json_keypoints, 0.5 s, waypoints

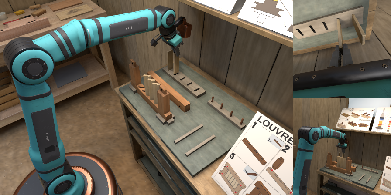R 828 72 177, 34 0 -94, 0 100 0, 7. Base. Camera 246 -649 771, 33 64 -70, 84 -54 -9
{"arm": {"points": [786.3, 71.9, 289.4, 827.6, 58.7, 176.7, 827.6, 85.5, 176.7]}, "base": [0.0, 0.0, 0.000]}

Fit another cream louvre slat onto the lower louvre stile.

{"arm": {"points": [710.7, 74.6, 339.4, 747.1, 52.8, 226.7, 753.1, 71.9, 226.7]}, "base": [-0.3, 0.2, 0.000]}
